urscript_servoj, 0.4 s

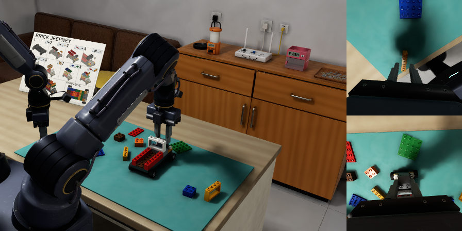R joints 1 50 14 79 -36 61 25, 560 -151 80, 1 0 -100, 6 -100 0, 31. L joints -14 20 -4 134 -34 34 -1, 312 171 79, 1 0 -100, -65 -76 0, 28. Torso joints 521. Base. Camera -393 -779 719, 77 47 -43, 54 -84 5
servoj([0.0130, 0.8660, 0.2397, 1.3767, -0.6232, 1.0568, 0.4401]) # right
rq_move(184) # right
servoj([-0.2396, 0.3510, -0.0652, 2.3363, -0.5983, 0.5964, -0.0148]) # left
rq_move(189) # left
set_torso([0.521])
set_base([0.000, 0.000, 0.0000])

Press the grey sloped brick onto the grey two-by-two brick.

servoj([0.0200, 0.8863, 0.2357, 1.3749, -0.6221, 1.0425, 0.4369]) # right
rq_move(255) # right
servoj([-0.2386, 0.3524, -0.0644, 2.3333, -0.5964, 0.5984, -0.0171]) # left
set_base([0.000, 0.000, 0.0002])
